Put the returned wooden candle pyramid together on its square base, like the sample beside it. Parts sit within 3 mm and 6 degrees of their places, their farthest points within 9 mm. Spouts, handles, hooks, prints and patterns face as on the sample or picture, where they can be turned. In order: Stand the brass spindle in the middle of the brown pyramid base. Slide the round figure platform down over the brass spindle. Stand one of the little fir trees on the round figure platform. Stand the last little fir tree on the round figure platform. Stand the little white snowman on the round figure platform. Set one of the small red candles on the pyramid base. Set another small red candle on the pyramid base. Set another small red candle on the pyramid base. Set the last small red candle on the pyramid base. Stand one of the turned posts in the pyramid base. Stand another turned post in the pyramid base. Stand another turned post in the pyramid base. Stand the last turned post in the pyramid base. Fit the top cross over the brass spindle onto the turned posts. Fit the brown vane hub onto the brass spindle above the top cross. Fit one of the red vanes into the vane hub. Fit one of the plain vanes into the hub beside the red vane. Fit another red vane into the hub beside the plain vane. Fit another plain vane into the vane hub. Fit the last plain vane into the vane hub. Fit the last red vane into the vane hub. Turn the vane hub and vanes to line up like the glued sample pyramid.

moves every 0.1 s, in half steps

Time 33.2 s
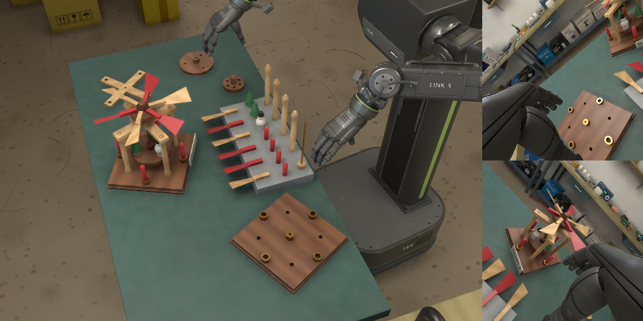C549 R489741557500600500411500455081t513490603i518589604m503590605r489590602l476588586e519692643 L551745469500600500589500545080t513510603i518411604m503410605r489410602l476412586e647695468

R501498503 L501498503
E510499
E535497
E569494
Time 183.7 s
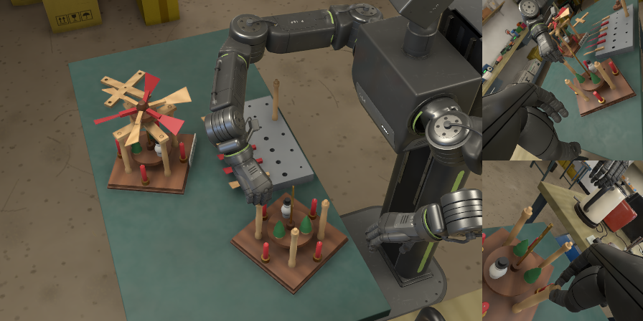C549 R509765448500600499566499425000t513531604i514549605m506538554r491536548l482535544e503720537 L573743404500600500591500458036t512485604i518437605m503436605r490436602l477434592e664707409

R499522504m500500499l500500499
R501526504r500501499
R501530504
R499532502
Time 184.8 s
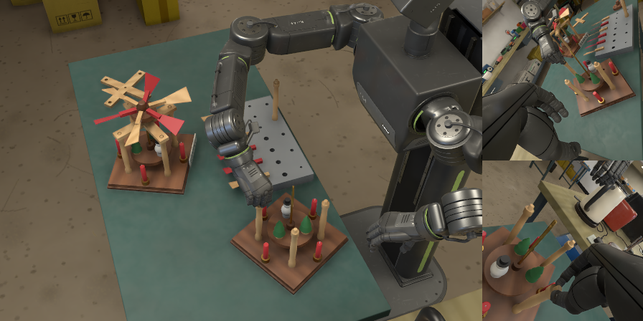C549 R509767448500600498566499425000t512531604i513548604m506538553r491536547l482535543e503722537 L573743404499600500591500458036t512485604i518437605m503436605r490436602l477434592e664707409

R499498502t500502500i500498500
R499496502t500499500i500501500
hold
R503494505t500498500i500502500
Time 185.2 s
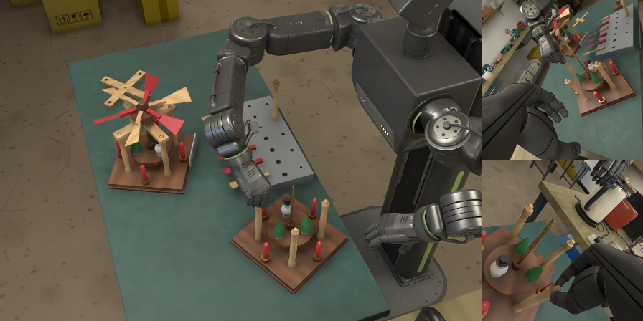C549 R509767448501600499566499425001t512530604i513549605m506538553r491536547l482535543e503722537 L573743404500600500591500458036t512485604i518437605m503436605r490436602l477434592e664707409

R503476505t500498500i500502500
R503456511e501472504
R506446539500502500500t500494500i499505500m500499502r500499502l500500501e495462536
R510444571500504500500t500493500i499505500m500498504r500499503l500499503
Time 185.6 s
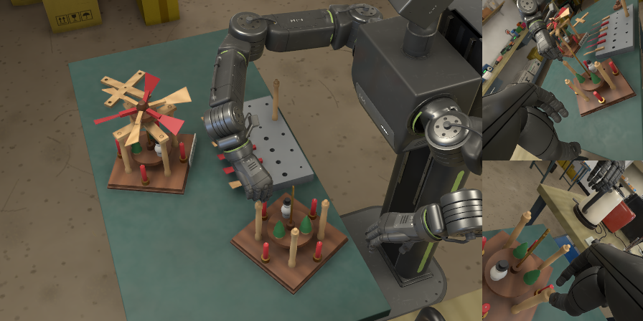C549 R509761450500600499566499425005t512527604i513552605m506538553r491536548l482535543e503718539 L573743404500600500591500458036t512485604i518437605m503436605r490436602l477434592e664707409

R514452603500506500500i499505500m500499506r500498505l501498504
R515460622500508500500m500501504r500500503l501499504
R517468631500510500500m500500503r500501503l500500503e497478629
R519476633502510499500t501499500r500500502l500500502e506482632
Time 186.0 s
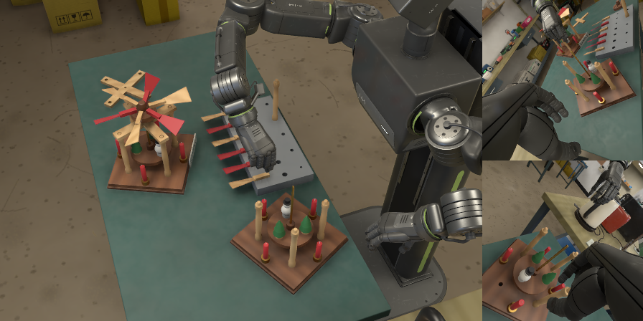C549 R512754469500600498562499422013t512521604i512557605m506537559r492535552l482533548e501713560 L573743404500600500591500458036t512485604i518437605m503436605r490436602l477434592e664707409

R521484634502508499500m500500502e517486633
R520492636502508499500l500500501
R520496636502508499500m500500502r500499501l500500501
R519498638502510499500
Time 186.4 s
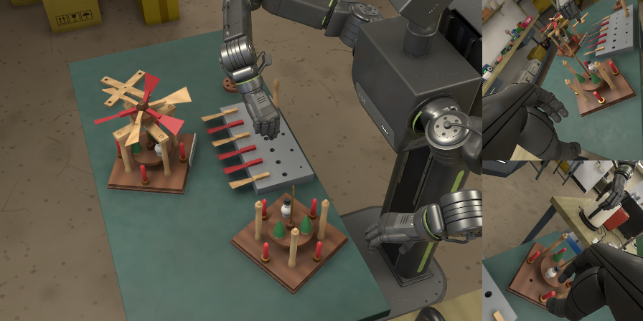C549 R515752491499600499558499418013t513521604i512557605m506536561r492535554l482533549e505712583 L573743404500600500591500458036t512485604i518437605m503436605r490436602l477434592e664707409

R520500636502510499500m499500502e554520630
R520500636502508499500r500500501e566522627
R520500636502508499500e577524622
R520500636502508499500e589532619
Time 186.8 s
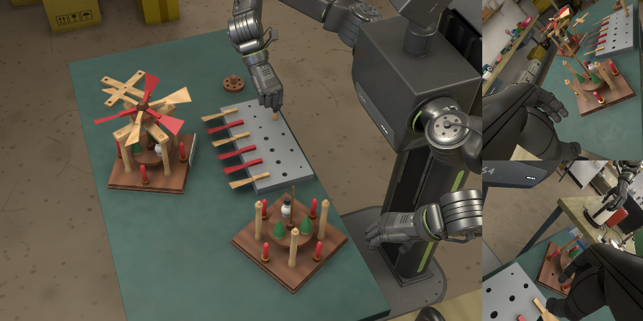C549 R518752515500600499553500415013t513521604i512558605m505536562r492534555l482533550e515716606 L573743404500600500591500458036t512485604i518437605m503436605r490436602l477434592e664707409

R520500636502510499500e601534611
R520500636502510499500
R519502633502508499500
R517506624502508499500
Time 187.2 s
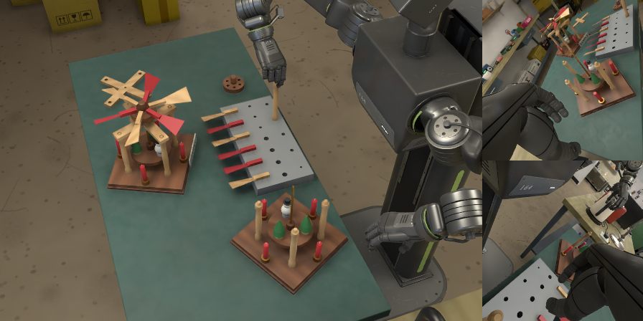C549 R521752538500600499548499412013t513521604i512558605m505536562r492534555l482533550e534722624 L573743404500600500591500458036t512485604i518437605m503436605r490436602l477434592e664707409

R513520590502506499500
R509534552502506499500
R503530519
hold
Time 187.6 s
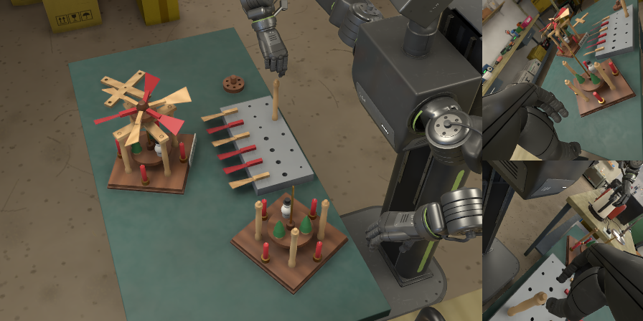C549 R523756550500600500544500410013t513521604i512558605m505536562r492534555l482533550e546727631 L573743405500600500591500458036t512485604i518437605m503436605r490436602l477434592e664707409

R500504500
hold
hold
R501516502
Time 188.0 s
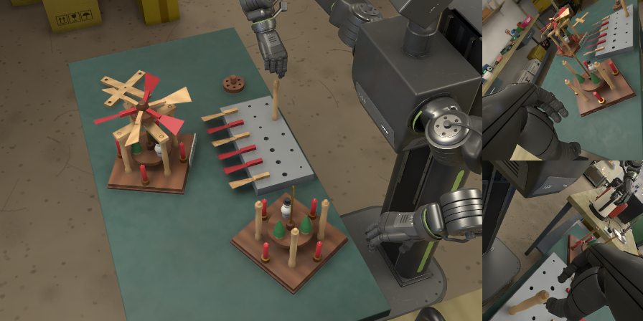C549 R523757550501600500544500410013t513521604i512558605m505536562r492534555l482533550e546727631 L573743405500600500591500458036t512485604i518437605m503436605r490436602l477434592e664707409

R501532502499500502500t500502500i500499500
R501542502t500504500i500496500
R502538501t500504500
R502524501t500504500i500496500
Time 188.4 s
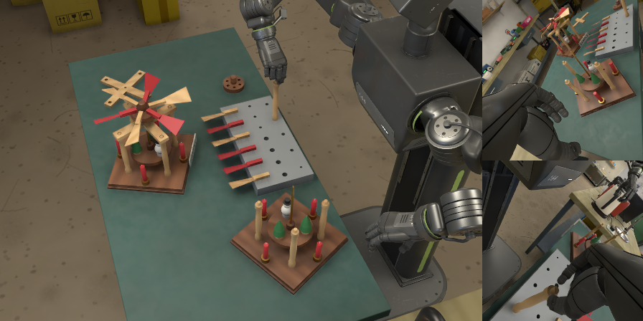C549 R523763550500600500544500410009t513524604i513555605m505536562r492534555l482533550e548728632 L573743405500600500591500458036t512485604i518437605m503436605r490436602l477434592e664707409

Rt500503500i501496500
Rt500503500i501496500
Rt499503500i500496500
Rt500504500i500496500
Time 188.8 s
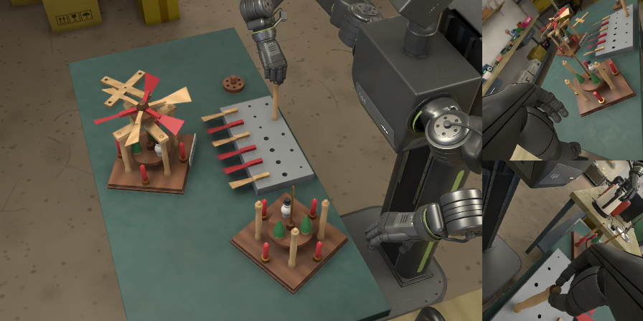C549 R523764550500600500544500410003t513528604i513550605m505536563r492534555l482533550e548729632 L573743404500600500591500458036t512485604i518437605m503436605r490436602l477434592e664707409

Rt500504500i500496500
Rt500504500i500496500
R500498500t500499500i501495500
R500482500t500503499i500497499
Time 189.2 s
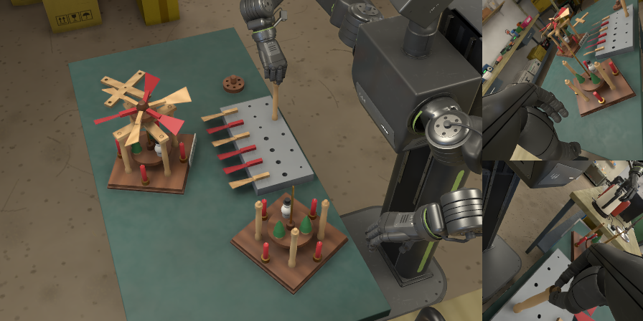C549 R523764550500600500544500410001t513528605i513548606m505536563r492534555l482533550e548729632 L573743404500600500591500458036t512485604i518437605m503436605r490436602l477434592e664707409

R501464496t501508497i501493497m500500498r500500498l501500499
R504456476t501510497m501500497l501500498
R505460450t501510497i501493497r500500497
R508474415i501493498m500500497l500500498
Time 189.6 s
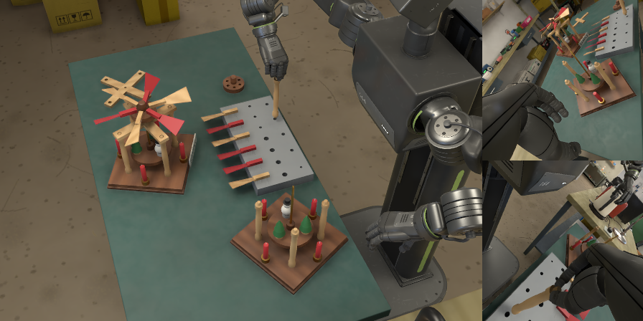C549 R523757544500600501544501410000t513530604i513548605m506537560r492534553l482533548e543727630 L573743405500600500591500458036t512485604i518437605m503436605r490436602l477434592e664707409

R508488390m500500497r500500498l500500498e400464438
R510496374t500508498r500500498e392460424
R511500371e393454405
R511500371498500499500t501507498m500500497r500500498l500501498
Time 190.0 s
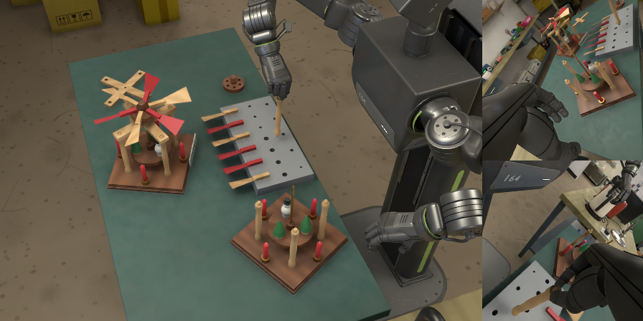C549 R524756523500600501545501411000t512531604i513548606m506537557r492534551l482533546e525720617 L573743404500600500591500458036t512485604i518437605m503436605r490436602l477434592e664707409

R511500371
R511500371
R512500369i501492497m500501499r500501499l500501499e428466371
R512500369e442466369
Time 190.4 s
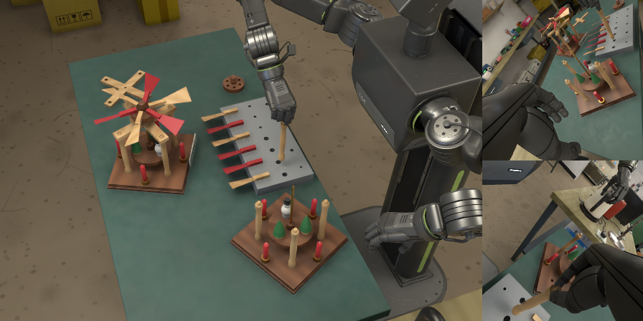C549 R526756500501600501545501411000t513530604i513548605m506537555r492534549l482535544e510714596 L573743404500600500591500458036t512485604i518437605m503436605r490436602l477434592e664707409

R511500371e455468366
R511498371
R510500374
R509508389
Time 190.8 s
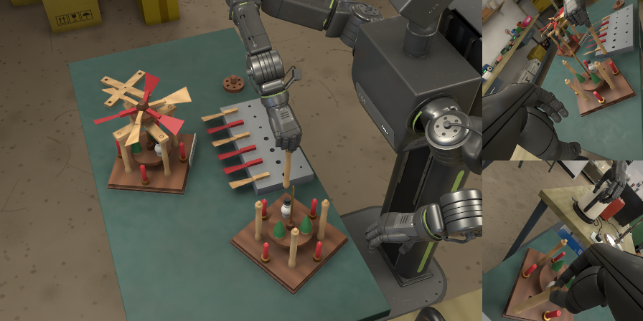C549 R528756478501600501545501411000t513530604i513547605m506538554r492535549l482535544e503709573 L573743404500600500591500458036t512485604i518437605m503436605r490436602l477434592e664707409

R508518409
R505530441e495506439
R501536471
R500528492
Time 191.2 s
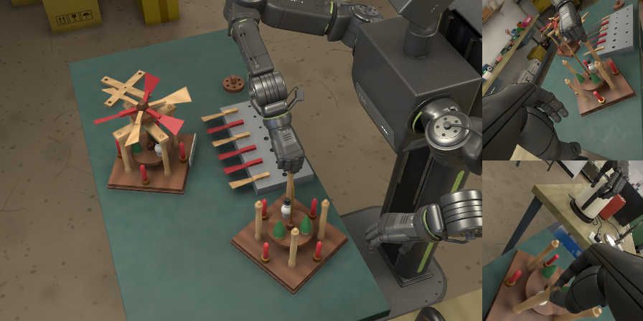C549 R529761468500600501545501411000t513530604i513547605m506538554r492535549l482535544e502710560 L573743404500600500591500458036t512485604i518437605m503436605r490436602l477434592e664707409

Rt501507498i501494498r500501499
Rt501505499i501496499m500499501r500501500l500499501
Rr500500501
Rm500499502
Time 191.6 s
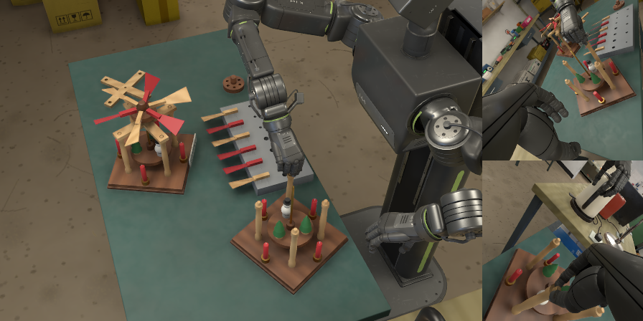C549 R529763467500600500545500411000t513530605i514548606m506537555r492535549l482534545e501711559 L573743404500600500591500458036t512485604i518437605m503436605r490436602l477434592e664707409

R499500502l501500501
R499504504498500499500
R501508504494500498500
R501508504
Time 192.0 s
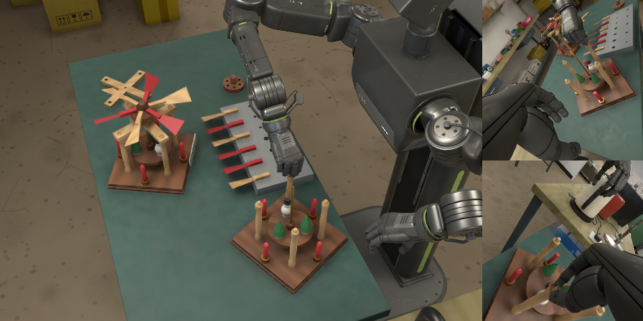C549 R528763467501600499545498411000t513530605i514548606m506537557r492535550l482534545e501711560 L573743404500600500591500458036t512485604i518437605m503436605r490436602l477434592e664707409

R501504504
hold
hold
R501502502
R501504504498500501500
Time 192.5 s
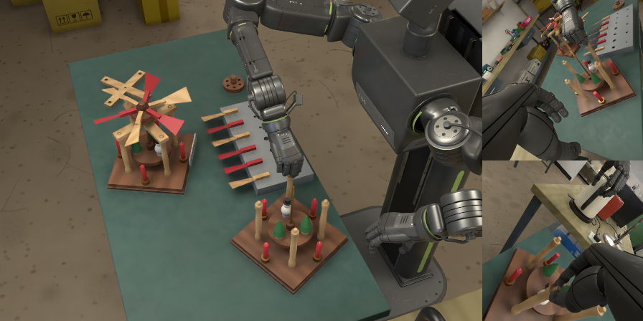C549 R528764468501600498545498411000t513530605i514548606m506537557r492535550l482534545e501712561 L573743404500600500591500458036t512485604i518437605m503436605r490436602l477434592e664707409

R501508504
R501508504
hold
R501506502
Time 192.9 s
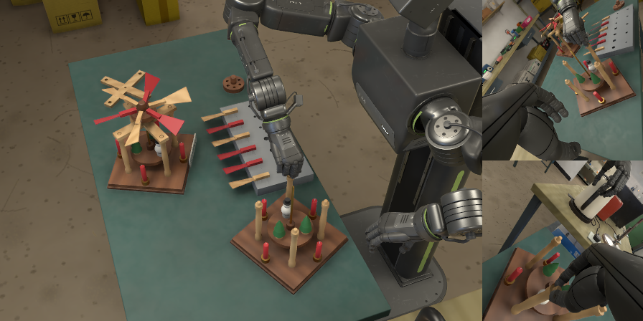C549 R528765468500600497545497411000t513530605i514548606m506537557r492535550l482534545e501713561 L573743404500600500591500458036t512485604i518437605m503436605r490436602l477434592e664707409

hold
Rt501506498i501494498r500500501
Ri501493498
Rt501508497i501491497m500500499r500500499l500500499
R501510502t501509497m500500498
R501518502i501490496r499500498l500500498
R501524504500500500500m500500498r499501498
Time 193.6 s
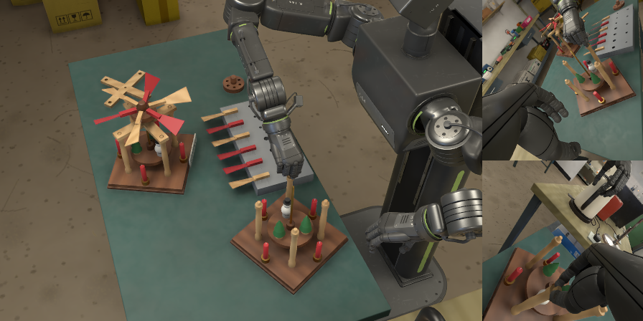C549 R528765468500600496545497411000t513530604i513548605m506537555r492535549l482534544e501713561 L573743404500600500591500458036t512485604i518437605m503436605r490436602l477434592e664707409

R501528504
R499530504
R499532502m500501499r500501499l500501499
R499532504
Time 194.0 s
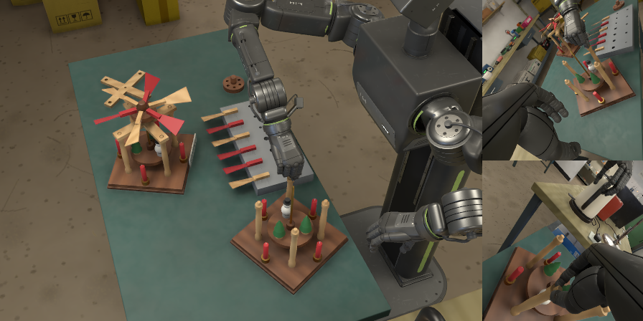C549 R529767468500600496545496411000t512531604i513548605m506537554r491536548l482534543e501714561 L573743404500600500591500458036t512485604i518437605m503436605r490436602l477434592e664707409

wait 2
R497526503
hold
R497524503
R497512503
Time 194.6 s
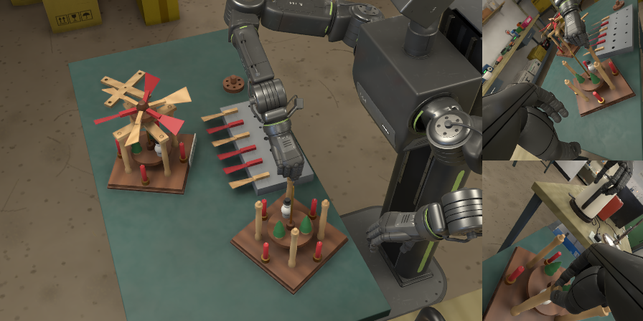C549 R529767468500600496545496411000t512531604i513548605m506538553r491537547l482535543e500714561 L573743405499600500591500458036t512485604i518437605m503436605r490436602l477434592e664707409

R497502503t501506498i501493498
R498498501t500502499i500497499
R499498502t500499500i500501500
Rt500499500i500502500
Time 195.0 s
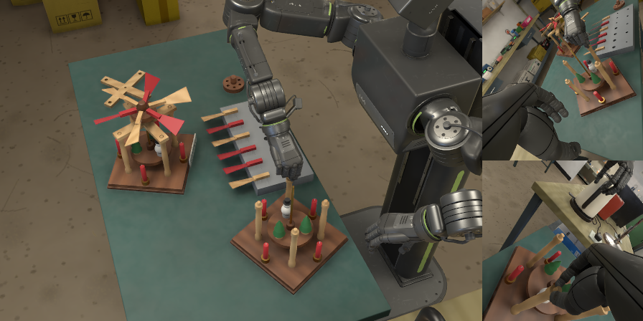C549 R528767468500600497545497411001t512529604i513549605m506538553r491537547l482535543e501714561 L573743404500600500591500458036t512485604i518437605m503436605r490436602l477434592e664708409

R503494505t500499500i500503500
R503476505t500498500i500503500e503482505
R499458510500502500500t500498500
R491456525499512498500t500492500i499507500m500500502r500498502l500499503
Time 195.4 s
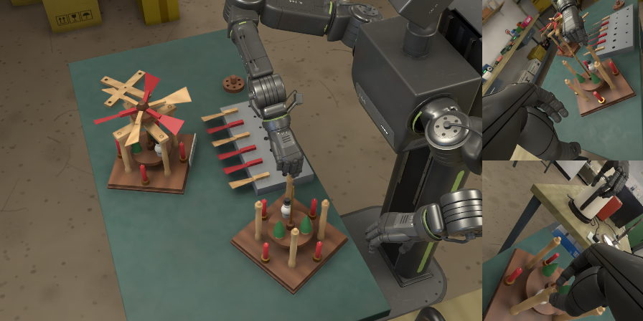C549 R528764468500600497544497410004t512528604i513552605m506538553r491537547l482535543e501712562 L573743404500600500591500458036t512485604i518437605m503436605r490436602l477434592e664707409

R482466543499524496500t500487500i499512500m500498504r500499503
R473480561500534494500t500482500i499517500m500499506r500498505l501498505
R468490574502540492500t501484500i500516500m500500505r500500504l500500503
R467498578503544490500m500500505r500500502e522486591
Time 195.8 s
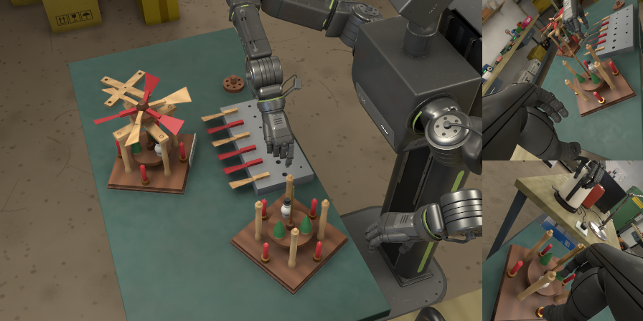C549 R524759477503600496528495404028t512511604i512568605m506537559r491534552l482533547e503709573 L573743404500600500591500458036t512485604i518437605m503436605r490436602l477434592e664707409

R466500580503546490500t500494500r500500502l500500501e527486592
R467500578500546492500l500500501
R466500580500544492500r500500502
R465500578502544492500l500500501
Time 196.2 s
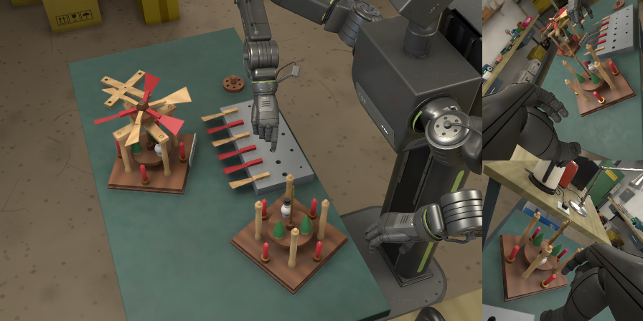C549 R517759492508600495497495400037t512505604i513573605m506536562r491535554l481534549e508708590 L573743404500600500591500458036t512485604i518437605m503436605r490436602l477434592e664707409

R463502577503544490500r500500501
R462504575502544492500
R460508574502544492500r500499501
R456510571500544494500e544518568
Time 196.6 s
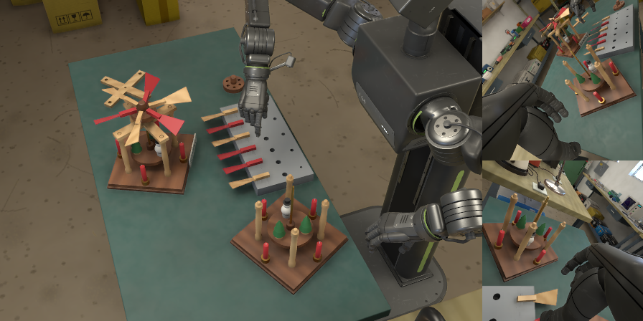C549 R510760505511599493470496405037t512505604i513573605m506536562r491534555l481534549e515711604 L573743404500600500591500458036t512485604i518437605m503436605r490436602l477434592e664707409

R453512568495546495500
R452514566492544498500
R448516563490544499500
R447520560490544499500
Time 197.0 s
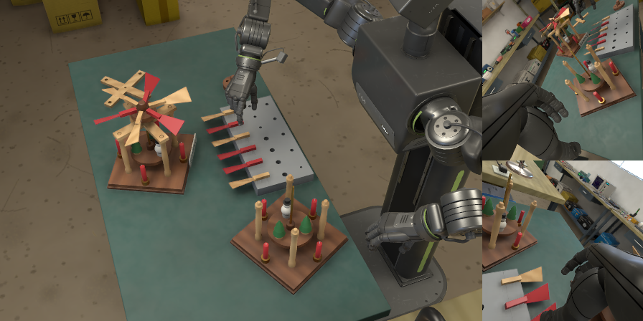C549 R501763516510598485446493416037t512505604i513573605m506536562r491534555l481534549e523716615 L573743404500600500591500458036t512485604i518437605m503436605r490436602l477434592e664707409

R443524557489544501500
R441526557491544502500
R442526555491544502500
R442526555490546499500
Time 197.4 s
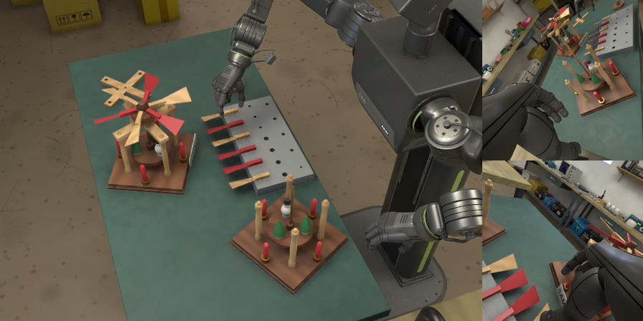C549 R491767525505597477426488434037t512505604i513573605m506536562r491534555l481534549e530722621 L573743404500600500591500458036t512485604i518437605m503436605r490436602l477434592e664707409

R442524555489546501500
R440526554489546501500
R440524554489544501500
R440526554489544501500
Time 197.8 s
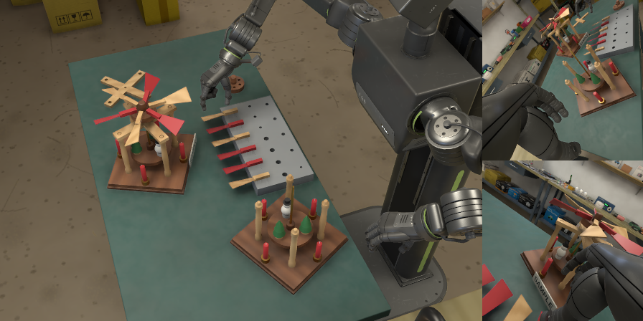C549 R480772534498595469411484458037t512505604i513573605m506536562r491534555l481534549e535726625 L573743404500600500591500458036t512485604i518437605m503436605r490436602l477434592e664707409

R442526555489544501500
R443526553489544501500
R443526553489544501500
R443524553489546501500
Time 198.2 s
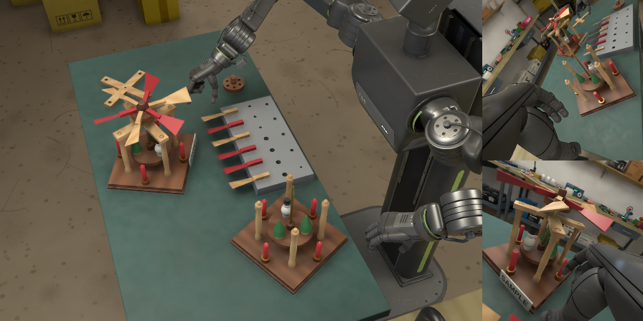C549 R469776543489593465403482484037t512505604i513573605m506536562r491534555l481534549e536728626 L573743404500600500591500458036t512485604i518437605m503436605r490436602l477434592e664707409

R443524553489546501500
R443524553489546501500e489500495
R441526553490544499500e486498492
R441526553489544501500e480498491
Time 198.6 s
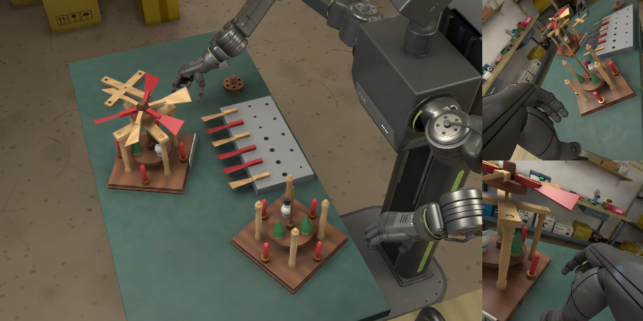C549 R458781553479591463402483512037t512505604i513573605m506536562r491534555l481534549e535728625 L573743404500600500591500458036t512485604i518437605m503436605r490436602l477434592e664707409

R441526553489544501500e478500488
R443524553489546501500e475500483
R443524553489546501500
R443524551489546501500
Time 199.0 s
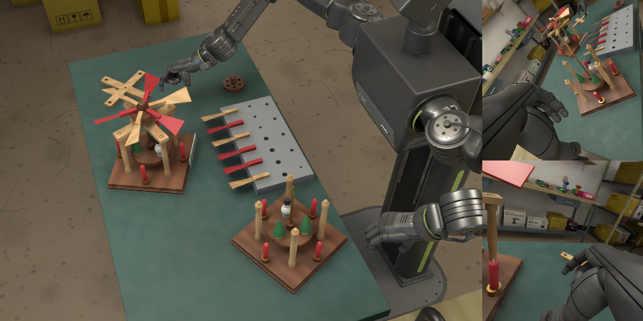C549 R449785561470588463408484535037t512505604i513573605m506536562r491534555l481534549e531728623 L573743404500600500591500458036t512485604i518437605m503436605r490436602l477434592e664707409

R443526551490544499500
R441524551490544499500
R444522547489542501500
R462516533493530502500
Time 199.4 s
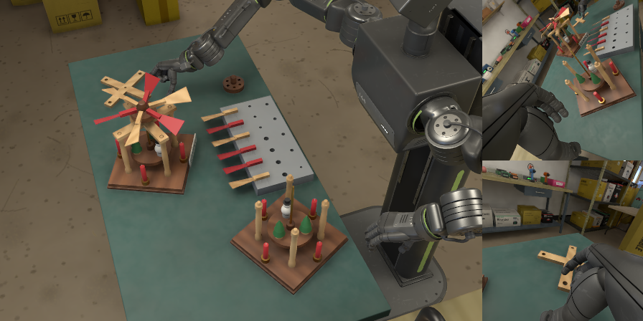C549 R437790570460586467422488561037t512505604i513573605m506536562r491534555l481534549e526729618 L573743404500600500591500458036t512485604i518437605m503436605r490436602l477434592e664707409

hold
R497500505500506500500
hold
hold
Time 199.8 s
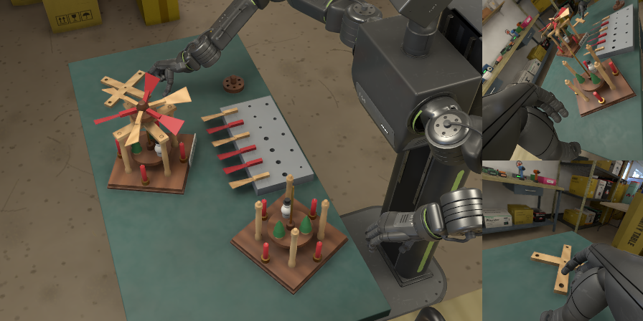C549 R435791572459585468425488565037t512505604i513573605m506536562r491534555l481534549e524730617 L573743405500600500591500458036t512485604i518437605m503436605r490436602l477434592e664707409

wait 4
R502498499
hold
hold
R481506518496514501500
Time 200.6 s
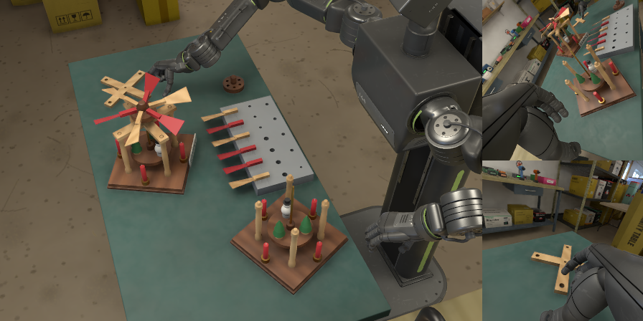C549 R435791572459585469425488565037t512505604i513573605m506536562r491534555l481534549e524730617 L573743404500600500591500458036t512485604i518437605m503436605r490436602l477434592e664707409

R462516535492530500500e472500474
R446524548490540499500
R441526551489544501500
R441524551489546501500
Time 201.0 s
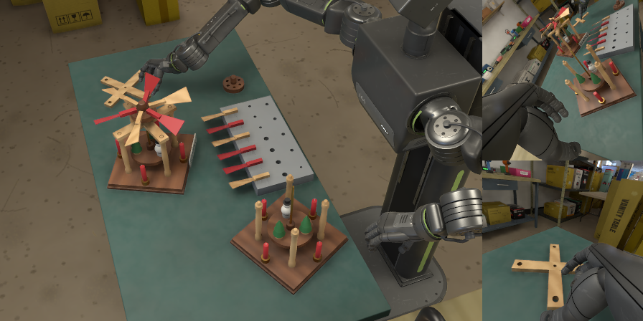C549 R427794578453584473439492579037t512505604i513573605m506536562r491534555l481534549e519730612 L573743404500600500591500458036t512485604i518437605m503436605r490436602l477434592e664707409

R441524551489546501500
R443524551490546499500
R446522548490542499500
R454518540492536500500
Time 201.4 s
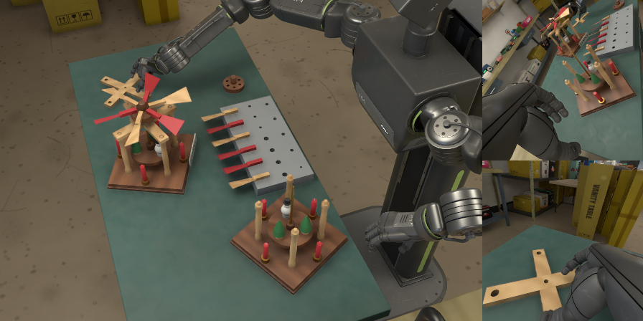C549 R416798587447583481462498593037t512505604i513573605m506536562r491534555l481534549e512734602 L573743405500600500591500458036t512485604i518437605m503436605r490436602l477434592e664707409

R468514529494526500500
R483508516498516501500
hold
R499498504
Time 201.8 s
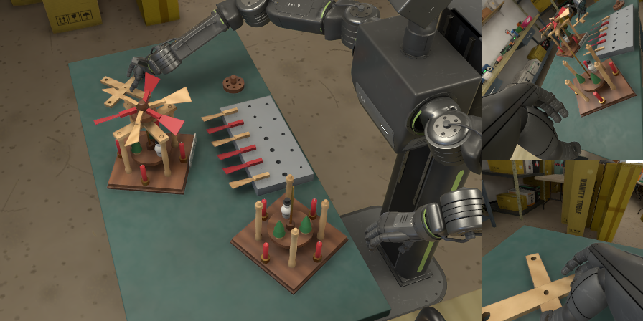C549 R412800591445582485474500597037t512505604i513573605m506536562r491534555l481534549e509737597 L573743405500600500591500458036t512485604i518437605m503436605r490436602l477434592e664707409

hold
hold
R492512498
R485526496t500503500i500497500l501499501
R479534494t500505500i500495500
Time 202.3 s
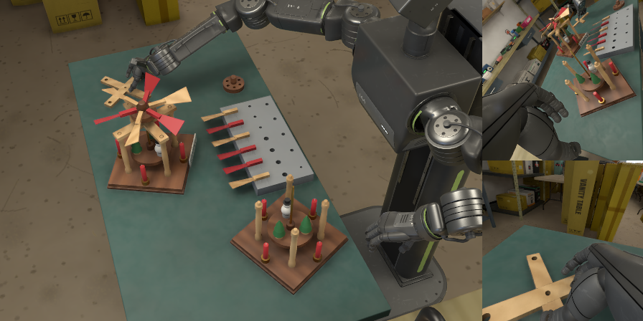C549 R410802591445582485474500597036t512506604i513572605m506536562r491534555l482533549e508738594 L573743405500600500591500458036t512485604i518437605m503436605r490436602l477434592e664707409

R481530495t500505500i500495500
R488520497t500505500i500495500
R496508499t500504500i500501500
Rt500504500i500502500
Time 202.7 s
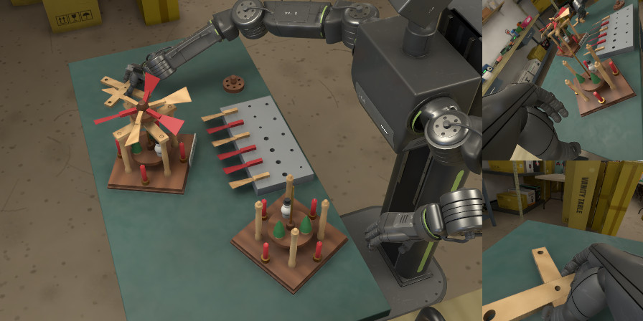C549 R408806590445582485474500597028t513511604i513567605m506536562r491534556l482533550e506742589 L573743404500600500591500458036t512485604i518437605m503436605r490436602l477434592e664707409

Rt500504500i500502500
Rt500504500
Rt500504500
Rt499504500
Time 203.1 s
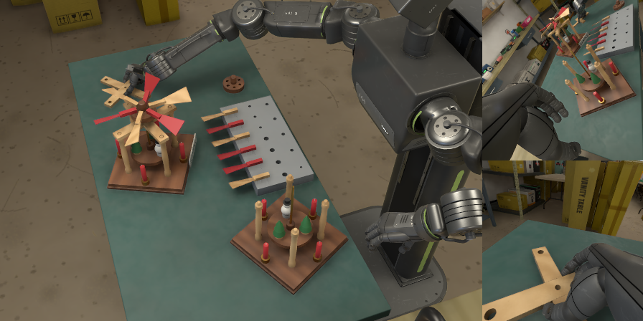C549 R408806590445582485474500597026t513514604i513569605m506536562r491534556l482533550e506742589 L573743404500600500591500458036t512485604i518437605m503436605r490436602l477434592e664707409

Rt499504500
R501496502t499504500
R502480501t499501500i500498500e499480504
R508458500500498500500t500505499i501493500m500500499r500500499l500500499e503466521
R529436493500490500500t501509498i501488499m500500497r500500497l500500498
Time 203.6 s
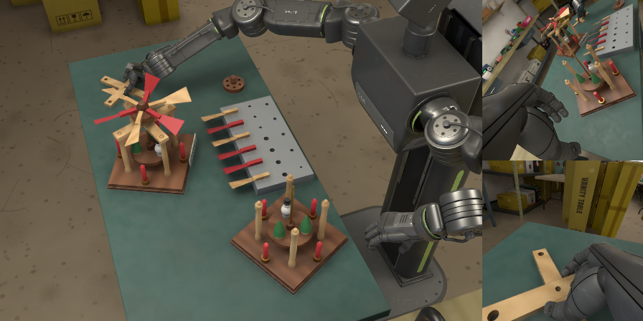C549 R408804590445582485474500596022t513517604i513567605m506536562r491534555l482533550e506739590 L573743405500600500591500458036t512485604i518437605m503436605r490436602l477434592e664707409

R553420489500478500500t501511498i501487499l501500498
R575410483500470500500t500510498i500490498m500500497l501500498
R586404479500464500500t499498502i499500501m500500503r500500502l500500502
R591404478498462499500t499498502i499499501
